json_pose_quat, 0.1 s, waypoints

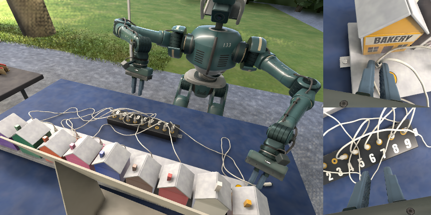R 466 -295 171, 21 -5 -98, -17 -99 1, 24. L 710 221 58, 65 -22 -73, -33 -95 0, 10. Base. Camera 1067 -26 597, -77 -19 -62, -29 96 7
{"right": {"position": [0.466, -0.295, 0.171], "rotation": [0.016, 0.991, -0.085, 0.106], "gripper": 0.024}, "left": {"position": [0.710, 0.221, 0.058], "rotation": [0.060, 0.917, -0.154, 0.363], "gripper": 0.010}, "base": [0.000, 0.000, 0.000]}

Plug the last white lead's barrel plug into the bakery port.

{"right": {"position": [0.466, -0.295, 0.172]}, "left": {"position": [0.688, 0.200, 0.059], "rotation": [0.060, 0.918, -0.153, 0.361], "gripper": 0.000}, "base": [0.000, -0.001, 0.000]}
